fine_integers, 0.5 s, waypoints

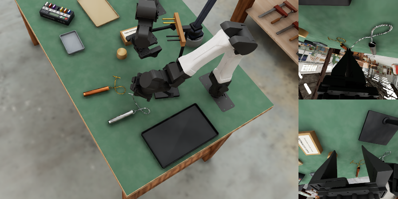R 260 33 108, 3 3 -100, -7 100 2, 75. L 404 178 53, 52 -52 -68, 62 78 -12, 2. Camera 727 698 1155, -29 -38 -88, -87 48 8
25956,3345,10757,-1033,31128,396,7500,40364,17754,5259,7200,22552,-4775,236

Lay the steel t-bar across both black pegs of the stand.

25953,3345,10758,-1032,31127,396,7500,46557,15823,19851,10971,16929,-6408,0
